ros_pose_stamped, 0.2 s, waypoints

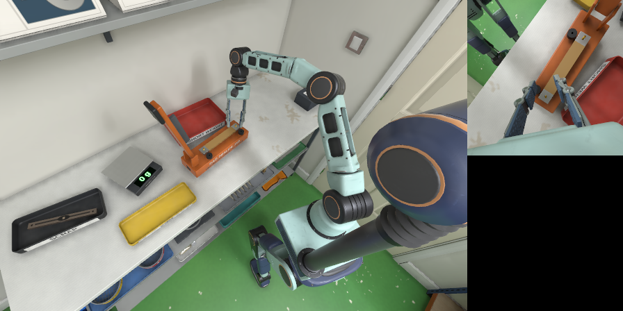R 546 184 155, -30 12 -95, 28 96 4, 44. Base. Camera -80 453 873, 52 -23 -82, -32 -94 6
pose: {position: {x: 0.5458, y: 0.1845, z: 0.1555}, orientation: {x: -0.136, y: -0.977, z: -0.041, w: 0.160}}
gripper: {position: 0.0444}
base: {forward: 0.0000, left: 0.0000, turn_left: 0.000}

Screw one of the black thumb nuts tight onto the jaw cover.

pose: {position: {x: 0.5456, y: 0.1666, z: 0.1538}, orientation: {x: 0.023, y: -0.995, z: -0.017, w: 0.092}}
base: {forward: 0.0001, left: 0.0001, turn_left: 0.000}
